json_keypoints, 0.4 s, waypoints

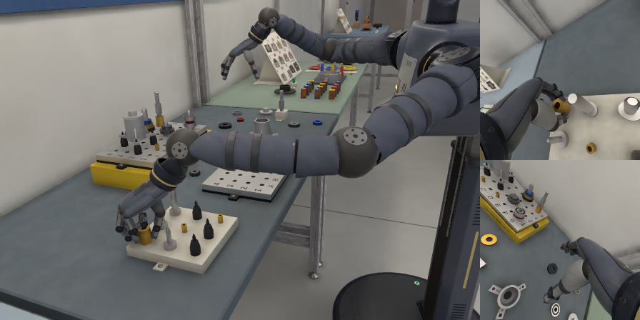R 610 -300 221, 0 0 -100, 100 0 0, 96, tips 15 -12 123, 21 106 124, 4 106 125, -13 107 122, -28 104 102. L 730 445 41, 0 0 -100, -97 -25 0, 20, tips 15 -29 123, 24 -65 124, 6 -64 124, -10 -41 58, -21 -41 53. Base. Camera 425 1098 504, 13 -91 -40, -99 -12 -4
{"right": {"points": [610.4, -300.4, 341.2, 552.4, -300.2, 221.2, 668.4, -299.7, 221.2], "thumb": [15.0, -12.1, 123.1], "index": [21.1, 105.7, 124.2], "middle": [4.0, 106.4, 125.3], "ring": [-12.5, 106.8, 121.6], "little": [-28.2, 104.4, 102.2]}, "left": {"points": [730.7, 444.9, 161.1, 710.9, 439.8, 41.1, 750.0, 449.9, 41.1], "thumb": [15.1, -29.0, 123.2], "index": [23.9, -64.7, 124.5], "middle": [5.7, -64.0, 123.7], "ring": [-9.6, -40.7, 58.4], "little": [-21.5, -40.9, 53.0]}, "base": [0.0, 0.0, 0.000]}

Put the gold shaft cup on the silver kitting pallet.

{"right": {"points": [610.8, -300.1, 341.3, 552.8, -299.9, 221.3, 668.8, -299.4, 221.3], "thumb": [14.9, -12.0, 123.1], "index": [21.1, 105.6, 124.3], "middle": [3.9, 106.3, 125.3], "ring": [-12.6, 106.7, 121.6], "little": [-28.2, 104.3, 102.2]}, "left": {"points": [730.8, 445.0, 187.8, 718.3, 441.9, 67.8, 742.8, 448.1, 67.8], "thumb": [17.2, -50.5, 116.1], "index": [22.3, -54.4, 121.3], "middle": [6.2, -56.0, 120.4], "ring": [-10.1, -42.1, 56.4], "little": [-21.4, -41.7, 51.4]}}
